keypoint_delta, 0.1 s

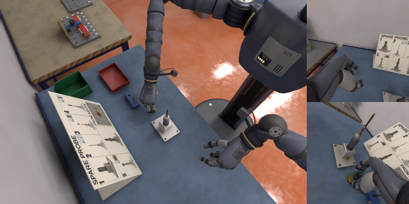R -14 857 438, 1 100 -5, -18 -5 -98, 23, tips 15 28 124, 24 67 125, 6 66 124, -10 42 57, -22 42 51. L 169 669 163, -56 79 27, 43 0 90, 15, tips 15 -26 125, 15 -67 125, 6 -44 75, -10 -40 66, -21 -39 60. Base. Camera 1723, -1 88 47, 100 1 0

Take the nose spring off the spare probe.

R500500500502500508498500492t500495500i500504500m500504500r500499507l500499504 L500500500498500496502500504t500499499i499500500m500500500r499500500l500500500 B500500500
